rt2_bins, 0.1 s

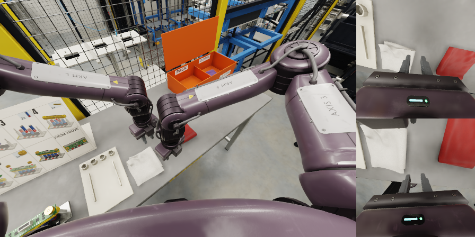R 351 7 87, 2 7 -100, 67 -74 -4, 27. L 438 102 82, -7 2 -100, 63 -78 -6, 27. Base. Head -6 53. Camera 131 -6 628, 60 -6 -80, -10 -100 0

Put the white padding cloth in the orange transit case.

0 124 136 122 131 128 119 192 124 129 121 127 130 121 192 128 128 128 128 128
